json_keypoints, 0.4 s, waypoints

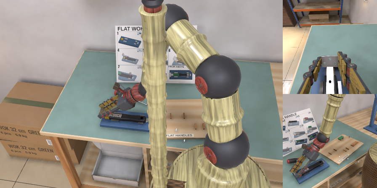R 390 506 62, 1 79 -61, 100 -1 0, 44. Camera -504 127 1080, 70 15 -70, 15 -99 -6
{"arm": {"points": [388.5, 411.0, 135.1, 358.3, 506.3, 61.5, 421.9, 505.4, 61.7]}}

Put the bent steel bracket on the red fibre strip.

{"arm": {"points": [388.5, 408.8, 128.0, 364.7, 504.0, 54.4, 415.7, 503.2, 54.6]}}
